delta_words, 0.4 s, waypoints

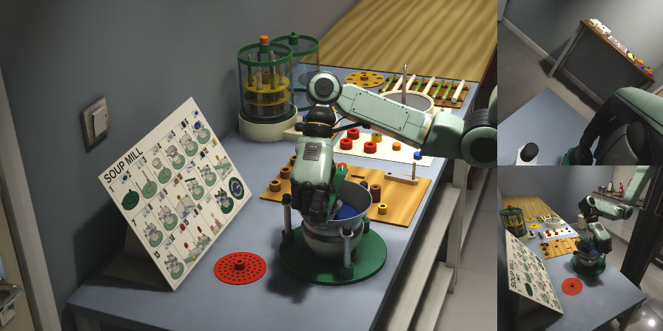R 95 893 1354, 0 100 -3, -32 -3 -95, 11, tips 22 35 129, 23 77 131, 8 52 90, -14 48 80. Base. Camera 1059, -3 49 87, 100 6 0

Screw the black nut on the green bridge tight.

R left 1 down 1 cw 11 close 11t501510495i502489494m500499495r500500495 B500500500
